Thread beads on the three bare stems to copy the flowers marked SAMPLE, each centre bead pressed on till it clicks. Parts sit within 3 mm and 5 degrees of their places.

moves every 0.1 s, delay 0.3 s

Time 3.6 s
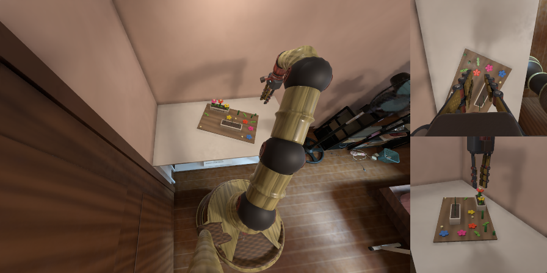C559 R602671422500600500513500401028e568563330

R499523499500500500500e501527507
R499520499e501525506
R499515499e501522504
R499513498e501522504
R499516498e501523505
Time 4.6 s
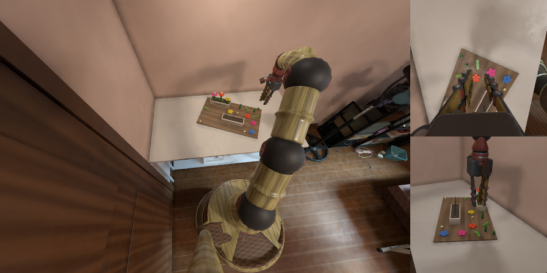C559 R602673422500600500513500401028e569564330

R499516499e501522505
R499514499e501521504
R499515498e501522504
R499515498e501522504
R500516498e501522505
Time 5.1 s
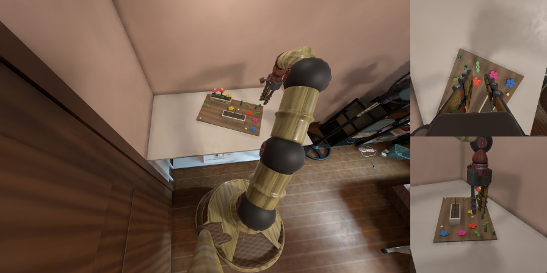C559 R602673422500600500513500401028e569563330

R500514499e501521505
R499514499e501521505
R499514499e500521504
R499514499e500522504
R499514499e501522504
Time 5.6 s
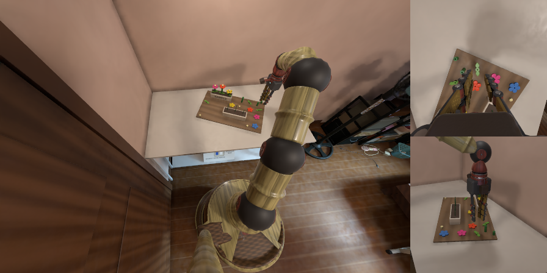C559 R602673422500600500513500401028e569563330

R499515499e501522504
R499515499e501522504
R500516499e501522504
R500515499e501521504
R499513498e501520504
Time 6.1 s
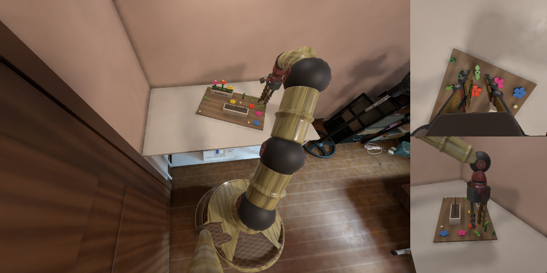C559 R602673422500600500513500401028e569564330

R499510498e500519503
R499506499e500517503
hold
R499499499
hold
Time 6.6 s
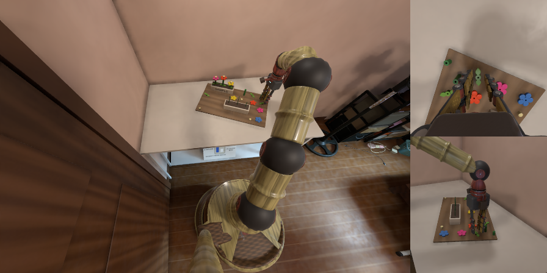C559 R602672422500600500513500401028e568563330

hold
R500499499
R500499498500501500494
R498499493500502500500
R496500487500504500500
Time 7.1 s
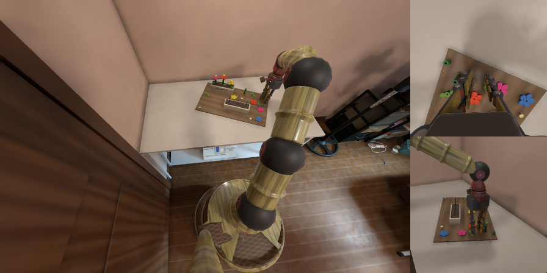C559 R602672422500600500513500401028e568563330

R496502486500505500500
R497504488500504500500
R498507493
R499506497
hold
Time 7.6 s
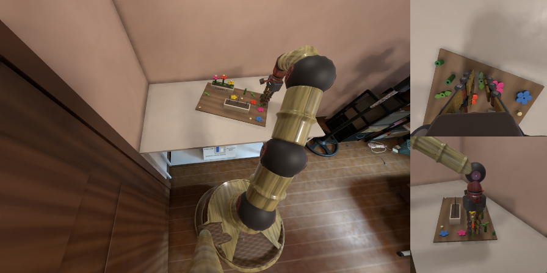C559 R601674417500600500506500400022e568560328

R499499499
R499499499500500500478
hold
hold
hold
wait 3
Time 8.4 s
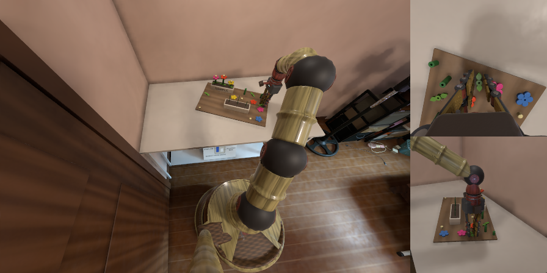C559 R601675417500600500506500400022e568561328

hold
hold
hold
R500498499
hold
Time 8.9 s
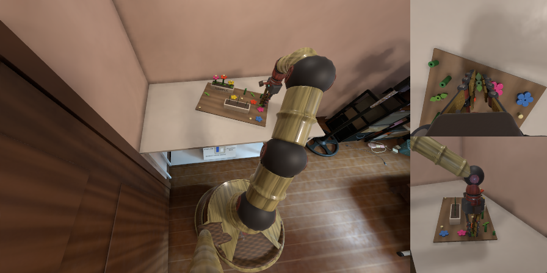C559 R601675417500600500506500400014e568561328

hold
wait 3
R499497499
hold
hold
hold
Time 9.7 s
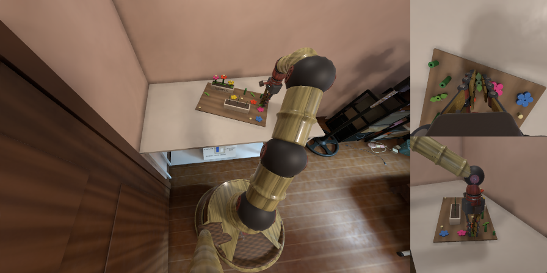C559 R601675417500600500506500400014e568561328

R500486499500501499500
R498473499500502499500
R491462497500505500500
R483459493500508500500
R473460491500511500500
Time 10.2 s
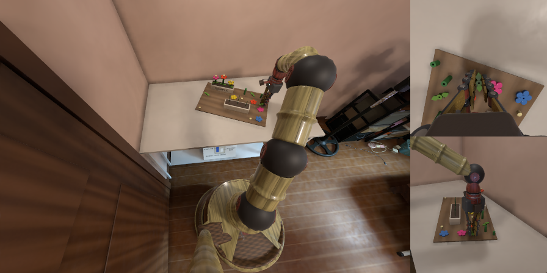C559 R600670417501600500505500400013e567559326

R464465488499513500500
R458473486499514500500
R456479485500514500500
R456487485500512501500
R460494486499509501500
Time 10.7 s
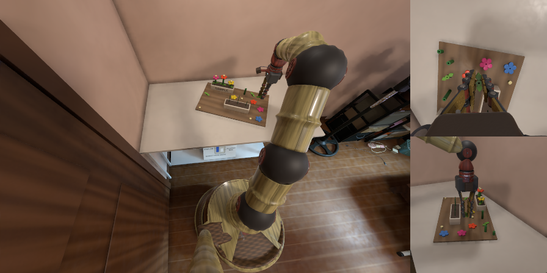C559 R585651412501600500484500401013e558548316

R472505490499506501500
R484511494500504501500
R494508497
R498501498
R499498498500500500500
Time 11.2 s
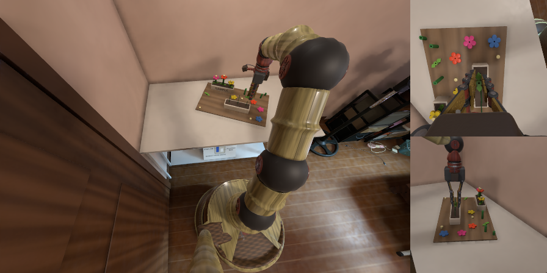C559 R568651407500600500468500405013e551543311

hold
R500499499
R501500499
R503501498500501500500
R503502497500502500500
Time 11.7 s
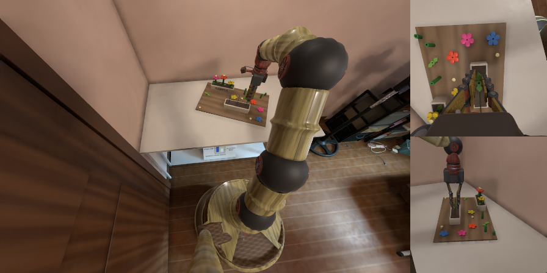C559 R567652407500600500468500405013e551543311

R502502497
R501502498
R500502499
R500503499
R500503499
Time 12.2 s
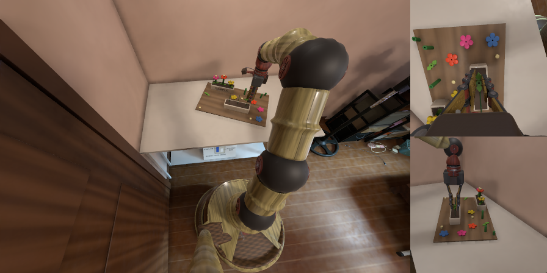C559 R569653406500600500466500406013e551544311

R499503499
R500503499
hold
hold
R500498499
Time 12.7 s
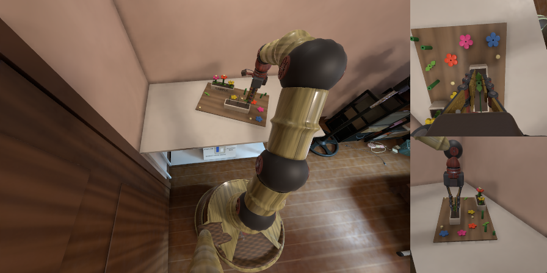C559 R569656406500600499466500406013e551544312

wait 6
R500505499
R500511499
R500516499
R500516499
R500514498
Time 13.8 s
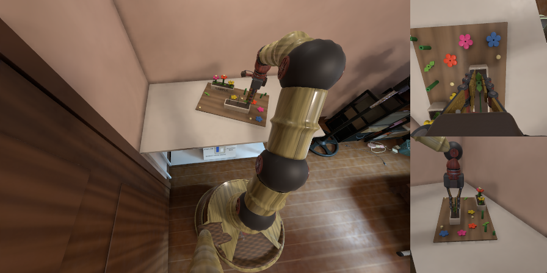C559 R569659406500600499466499406013e552545313

R500509498500500500510
R500504498
R500500499
hold
hold
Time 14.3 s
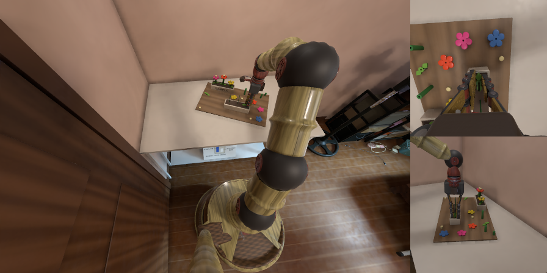C559 R569665406500600499466499406014e552547315

hold
hold
hold
R499487499
R499473500500500500505
R501460501501497500500
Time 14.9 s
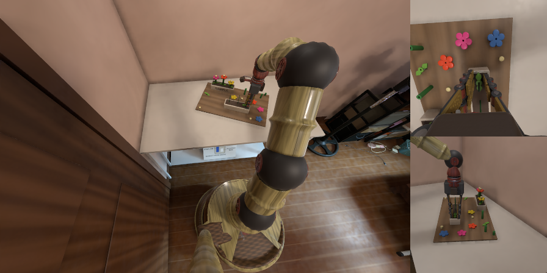C559 R569665406500600499466499406024e552547315

R502459503500492500500
R506469511500484500500
R511484519499476500500
R513495522499473500500
R512498520500472500500
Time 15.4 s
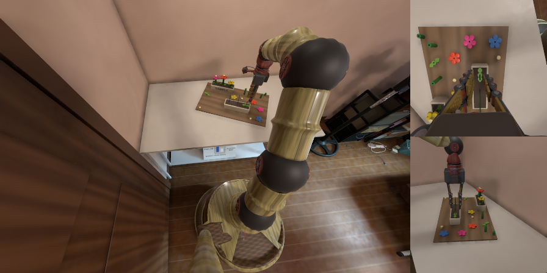C559 R570648409500600500479500402027e552544312

R510499517500472500500
R509499515501472500500
R508502515501472500500
R508502515500472500500
R508503514500472500500
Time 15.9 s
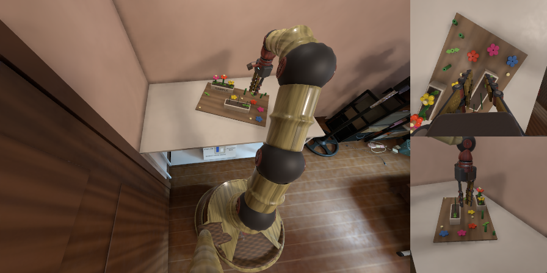C559 R576648419500600499531499405028e555550320

R508504514500473500500
R508504514501473500500
R508504513501472500500
R507505512501472500500
R507506513500472500500
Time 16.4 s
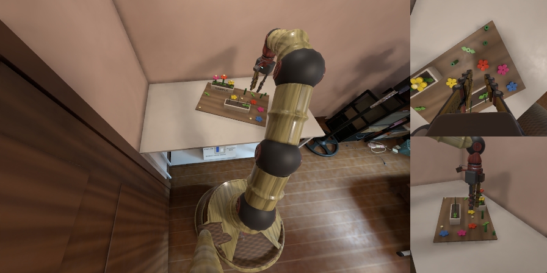C559 R581650427500600499575499433028e558557328

R507507514500472500500
R507509513501472500500
R507510512501472500500
R507512512501473500500
R507516512500473500500
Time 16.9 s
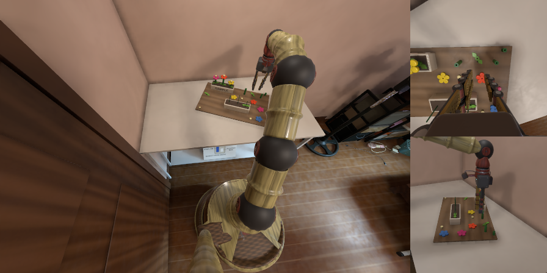C559 R586655435500600499598500481028e561565335

R506520511500473500500
R504521507501478500500
R502519502501484500500
R500509499501492500500
hold
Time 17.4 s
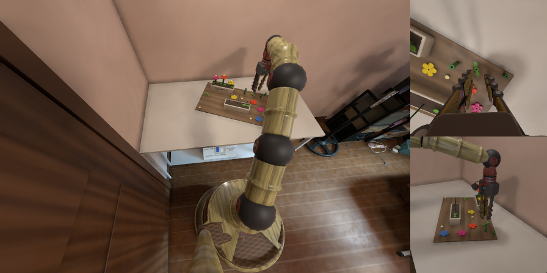C559 R589665441500600499596500529028e563575341

hold
hold
hold
hold
hold
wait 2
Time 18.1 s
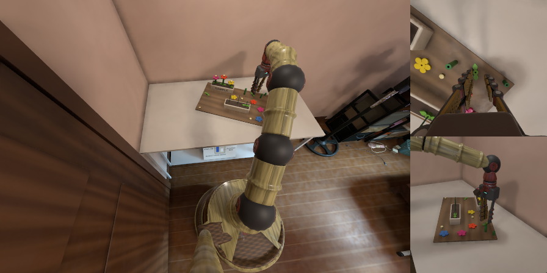C559 R590668441500600500593500536028e564576342

R497491500500499499493
R495485502
R491488506
R490498508
R492508505
R497510501
R500505498
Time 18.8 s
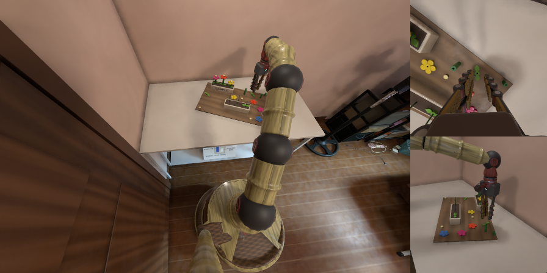C559 R587665444501600500593500537021e562577344

R500500498
hold
hold
R499506499
R499514499
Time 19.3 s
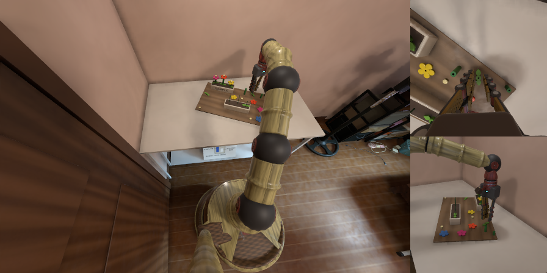C559 R586668445501600500593500537021e562578344

R499516499
R499511499
R499505498
hold
hold
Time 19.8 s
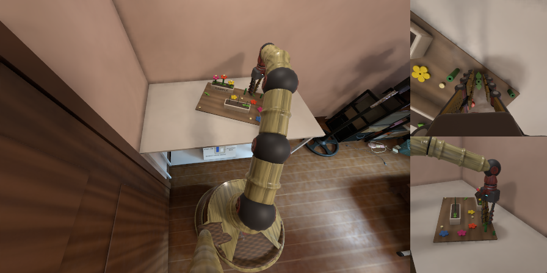C559 R586674445501600499593500537021e562580345

R500498499501500500479
hold
R499498498
hold
R500498499500500500500
